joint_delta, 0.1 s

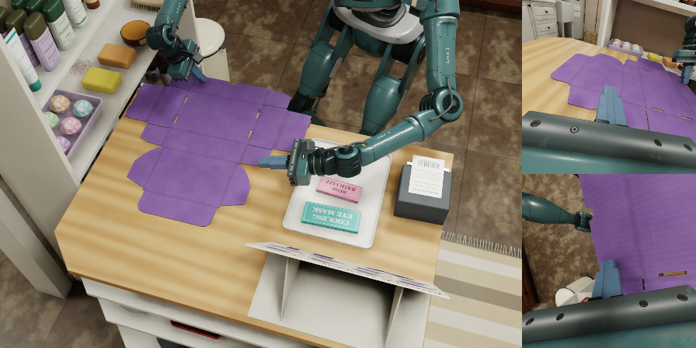R joints 75 40 -77 71 -80 101 -79, 485 -242 836, -37 22 -90, 88 38 -27, 0. L joints 51 35 -46 68 -57 44 -72, 649 135 906, 48 -85 -22, -87 -49 -1, 0. Torso joints 321. Base. Camera 1270 705 2051, -42 -39 -82, -64 77 -4

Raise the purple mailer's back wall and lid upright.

R486488495478489483484500 L505492484484487501505500 B500500500
